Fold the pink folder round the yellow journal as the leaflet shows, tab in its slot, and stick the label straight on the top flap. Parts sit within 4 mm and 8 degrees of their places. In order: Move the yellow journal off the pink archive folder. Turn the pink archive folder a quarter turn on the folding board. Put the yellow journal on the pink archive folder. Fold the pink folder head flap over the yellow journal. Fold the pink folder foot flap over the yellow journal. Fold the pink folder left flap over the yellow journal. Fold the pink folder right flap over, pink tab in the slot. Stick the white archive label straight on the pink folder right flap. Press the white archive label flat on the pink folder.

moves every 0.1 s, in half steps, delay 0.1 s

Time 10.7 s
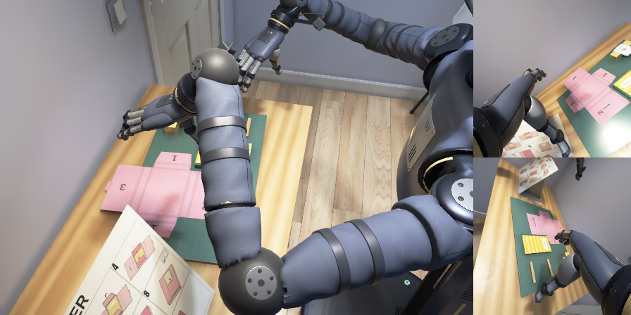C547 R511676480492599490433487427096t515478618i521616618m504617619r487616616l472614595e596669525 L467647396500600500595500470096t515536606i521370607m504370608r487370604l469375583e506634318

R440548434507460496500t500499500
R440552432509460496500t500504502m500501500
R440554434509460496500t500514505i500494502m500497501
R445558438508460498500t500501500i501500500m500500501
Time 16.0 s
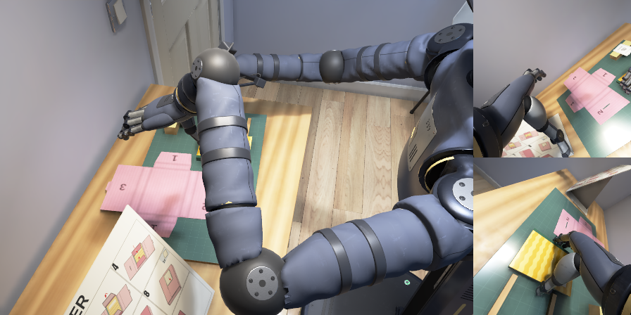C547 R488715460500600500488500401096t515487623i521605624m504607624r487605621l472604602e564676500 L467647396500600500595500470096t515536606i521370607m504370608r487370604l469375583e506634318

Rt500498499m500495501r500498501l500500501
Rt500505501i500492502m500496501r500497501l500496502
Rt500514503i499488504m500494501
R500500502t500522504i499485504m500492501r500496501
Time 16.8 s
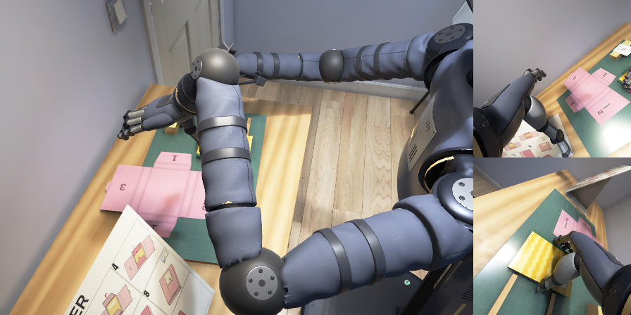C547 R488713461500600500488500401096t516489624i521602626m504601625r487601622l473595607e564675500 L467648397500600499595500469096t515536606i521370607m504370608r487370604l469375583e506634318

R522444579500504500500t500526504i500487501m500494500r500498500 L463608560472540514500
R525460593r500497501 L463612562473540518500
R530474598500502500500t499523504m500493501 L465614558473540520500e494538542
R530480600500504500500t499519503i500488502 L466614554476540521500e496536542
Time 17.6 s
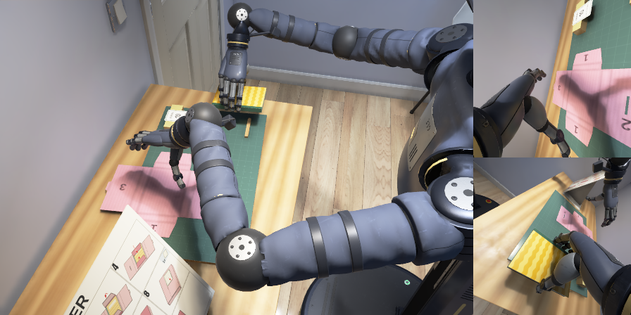C547 R499699498500600499483499401096t516489623i521601625m504601625r487601622l472594607e575667516 L451694418467589470564498423096t515536606i521370607m504370608r487369604l469375583e503650336

R500498498t499515503i500492501 L493574514491526516500
Rt500523504i500488502m500494501r500498500 L498526502
Rt501524505
Rt500494498i500506499m500502500l500506497 L502500500500500502500
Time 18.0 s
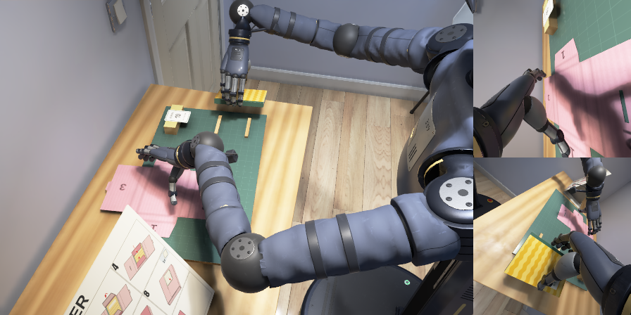C547 R499698501500600500483500401080t515501626i521594626m504597625r487600622l472594607e575666517 L448710422451582471549498413096t515536606i521370607m504370608r487369604l469375583e504658338

Ri500509499
Rt500487497 L500500500
Rr500501500
hold
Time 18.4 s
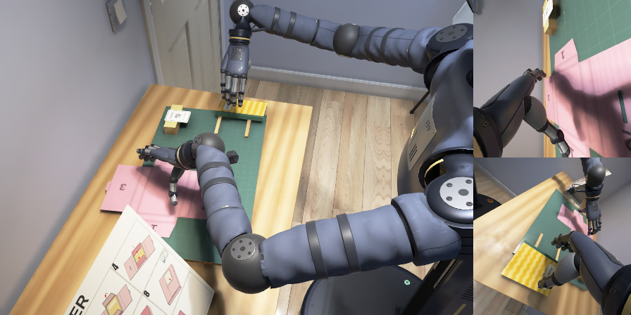C547 R499698501500600500483500401088t515496625i521599626m504599625r487599622l473597606e575666517 L448710422450582471549499413096t515536606i521370607m504370608r487369604l469375583e505658338

Rt500494499i500504499m500506500r500506500l499506497
R501504504t500486495i500514495m500514496r500514496l499513492 L500500500
R503508505t500484494i500515494m500515495r500513495
R503510505t500489495i500510495r500509495
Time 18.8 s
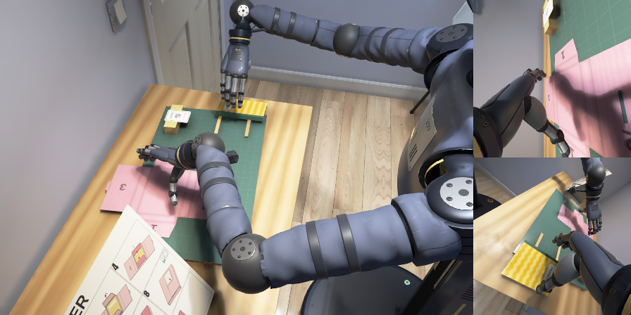C547 R500699501500600500483500401096t515485622i521608623m504609623r487610620l473605602e575666517 L448710422450582471549499413096t515536606i521370607m504370608r487369604l469375583e505658338

R503510504t500496497r500504498l500505497
R501510504500502500500m500501499
R501510506l499504497
R503510505l499503498
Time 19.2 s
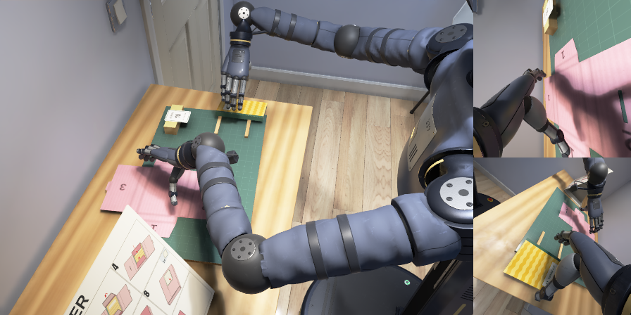C547 R500701502500600500482500402096t515479618i521615619m504616620r487616616l472610598e576667517 L448710422450582471549499413096t515536606i521370607m504370608r487369604l469375583e505658338

R503510504
R503510504
R500510502
R500510502
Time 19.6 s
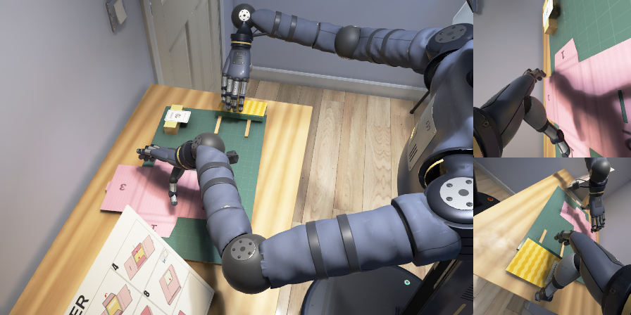C547 R500703503500600500482500402096t515479618i521615619m504616620r487616616l472613596e577668517 L448710422450582471549499413096t515536606i521370607m504370608r487369604l469375583e505658338

R500510502500502500500
hold
hold
R500508500
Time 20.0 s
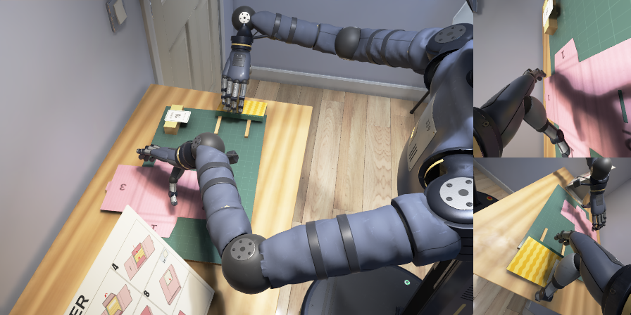C547 R500705504500600500481500402096t515479618i521615619m504616620r487616616l472613596e577668517 L448710422450582471549499413096t515536606i521370607m504370608r487369604l469375583e505658338

R500518498
R500532498
R500540500
R500536500
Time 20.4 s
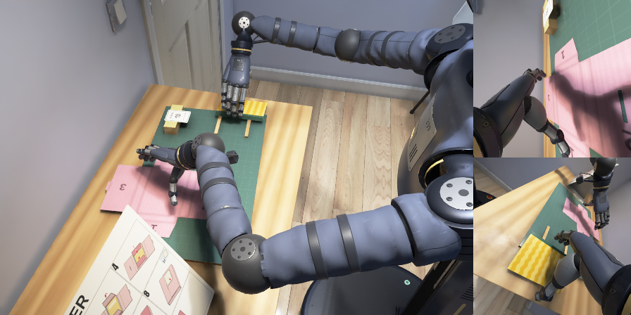C547 R500710504500600500481500402096t515479618i521615619m504616620r487616616l472613596e577670516 L448710422450582471549499413096t515536606i521370607m504370608r487369604l469375583e505658338

R500522500
R500510500
hold
hold
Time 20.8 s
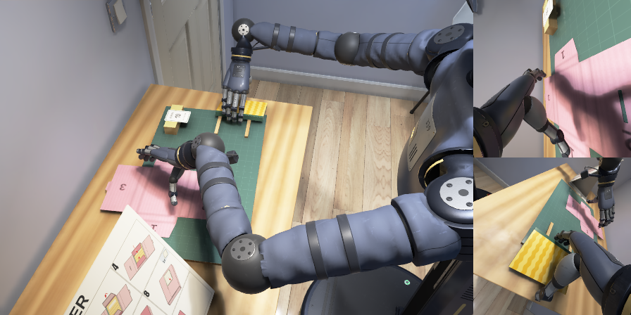C547 R500715504500600500481500402096t515479618i521615619m504616620r487616616l472613596e577671515 L448710422450582471549499413096t515536606i521370607m504370608r487369604l469375583e505658338

Rt500504503i500496503m500496503r500495503l500496503
Rt500511506i500488506m500488505r500487505l500490507
Ri500487506m500487505r500487504
Rt500512504i500492503m500489502r500490502
Rt500505502i500502499m500497501l501497502
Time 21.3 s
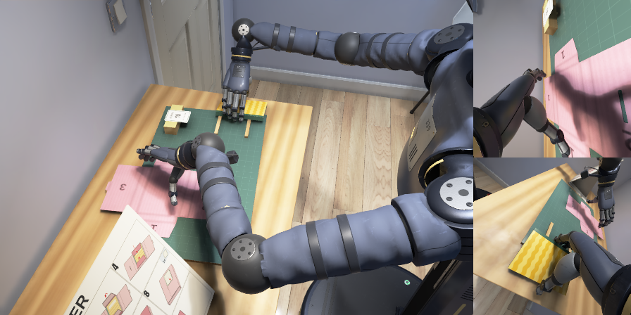C547 R500714504500600500481500402096t515488623i521604625m504604625r487603621l472604603e577672515 L448710422450582471549499413096t515536606i521370607m504370608r487369604l469375583e505658338

Rm500497500
Rt500499500l500497502
Rt500502500m500499500l500498501
Rt500509502i499497501m500499500r500499500
